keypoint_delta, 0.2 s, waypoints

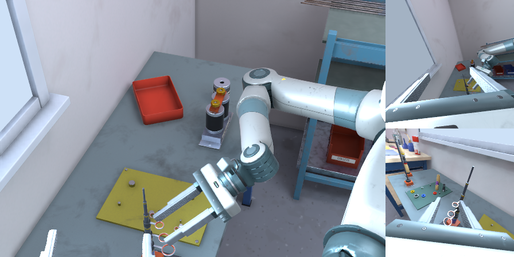R -63 904 663, -82 44 -37, -41 0 91, 59. L -139 617 425, -10 17 98, 98 17 7, 128. Base. Camera 1097, 0 67 74, 100 0 0

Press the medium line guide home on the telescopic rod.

R468484529501502500501502501 L500500500500500500500500500 B500499500
